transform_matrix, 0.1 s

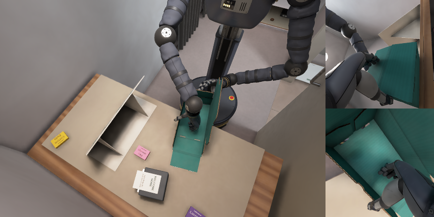R 569 -47 873, 24 -55 -80, -31 74 -60, 80, tips 14 -5 124, 21 88 126, 4 92 125, -13 91 122, -28 93 108. L 402 13 915, 100 -1 -3, -1 79 -61, 96, tips 16 11 122, 21 -105 124, 4 -106 126, -13 -107 122, -28 -104 102. Base. Camera 946 64 1782, -40 -24 -89, -41 91 -7
right matrix: -0.921 -0.311 0.236 0.569 -0.391 0.741 -0.547 -0.047 -0.005 -0.596 -0.803 0.873; gripper: 0.080; thumb: 0.014 -0.005 0.124; index: 0.021 0.088 0.126; middle: 0.004 0.092 0.125; ring: -0.013 0.091 0.122; little: -0.028 0.093 0.108
left matrix: -0.032 -0.008 0.999 0.402 -0.609 0.793 -0.013 0.013 -0.792 -0.609 -0.030 0.915; gripper: 0.096; thumb: 0.016 0.011 0.122; index: 0.021 -0.105 0.124; middle: 0.004 -0.106 0.126; ring: -0.013 -0.107 0.122; little: -0.028 -0.104 0.102
base: 0.000 0.000 0.000

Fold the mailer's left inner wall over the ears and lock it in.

right matrix: -0.921 -0.309 0.237 0.569 -0.389 0.729 -0.563 -0.052 0.001 -0.611 -0.791 0.864; gripper: 0.084; thumb: 0.015 -0.002 0.124; index: 0.021 0.095 0.126; middle: 0.004 0.096 0.125
left matrix: -0.028 -0.128 0.991 0.410 -0.596 0.798 0.086 0.010 -0.803 -0.588 -0.098 0.914; thumb: 0.018 0.008 0.123; middle: 0.003 -0.105 0.126
